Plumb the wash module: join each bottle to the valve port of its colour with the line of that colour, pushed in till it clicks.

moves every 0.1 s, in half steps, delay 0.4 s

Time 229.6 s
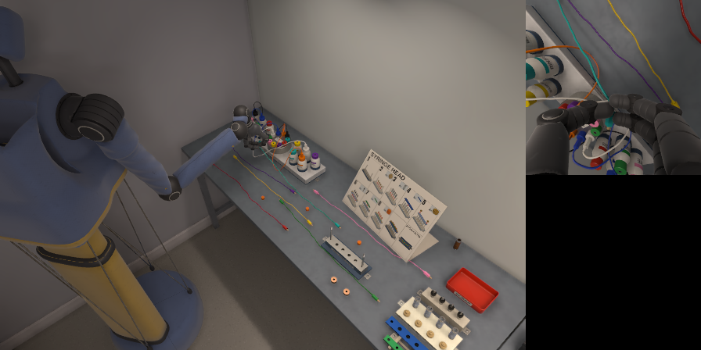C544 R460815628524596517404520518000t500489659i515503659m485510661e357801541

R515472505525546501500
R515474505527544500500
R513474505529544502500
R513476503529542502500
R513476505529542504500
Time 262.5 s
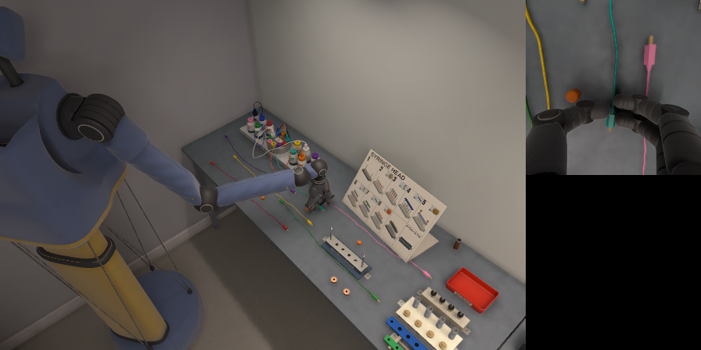C544 R531846544502600499585499553004t500485658i515509659m485513660e402792517

R462424561517536474500t500505497i500497499m500495498
R464430563519536475500
R465434565523538475500t500506497i500497499m500494498
R464438563525538474500
R464444561527536474500t500507496i500497499m500493498
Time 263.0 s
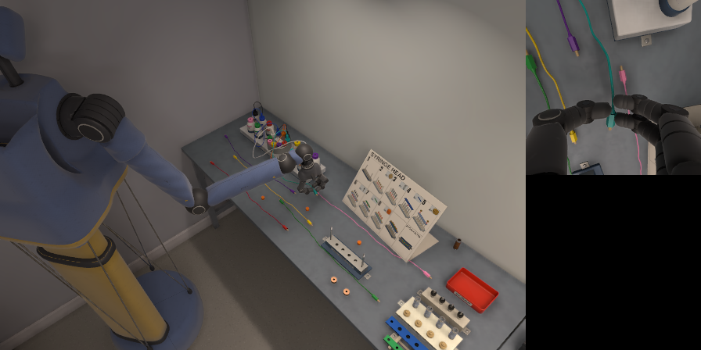C544 R523824559523597507593476526002t500486658i515508659m485513659e388798517

R466446562531534475500t500508496i500497499
R470448560534534476500t500509495i500496498m500493497
R470450560534532476500t500510494m500492496
R471454557534530476500i500496498m500491496e503498446
R474458559538528476500t500511493i500495498e503498458
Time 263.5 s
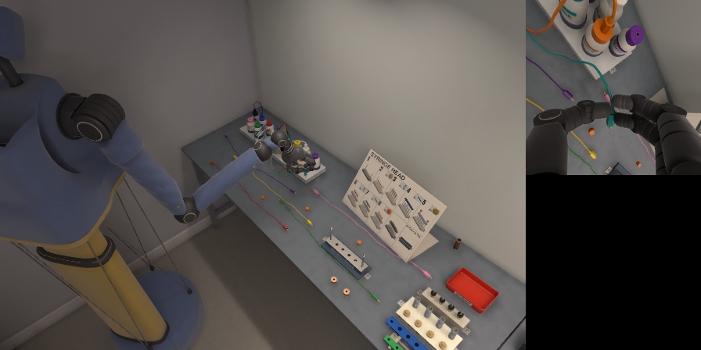C544 R516809575547587515588454489001t500486659i515506658m485512660e378802507

R475460556540526477500
R473464557540524479500t500512493m500490496
R475468555542524479500t500512492i500495497m500489495e440516544
R478474550542522479500e426518547
R480480549544518478500t500513492i500494497m500488495e423516543
